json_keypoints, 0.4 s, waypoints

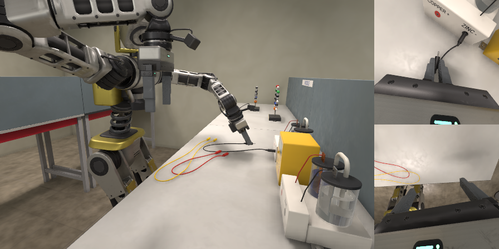R 271 -379 287, 0 0 -100, 0 -100 0, 110. L 538 83 57, 48 10 -87, 19 -98 -1, 11. Base. Camera 426 -839 350, -18 95 -23, 98 19 0
{"right": {"points": [270.8, -378.6, 406.8, 270.8, -313.7, 286.7, 270.8, -443.7, 286.8]}, "left": {"points": [479.9, 70.8, 161.3, 541.0, 68.0, 56.9, 535.1, 98.0, 57.1]}, "base": [0.0, 0.0, 0.000]}

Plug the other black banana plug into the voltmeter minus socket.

{"left": {"points": [485.3, -67.2, 154.9, 543.0, -85.5, 50.8, 545.8, -65.7, 50.8]}}
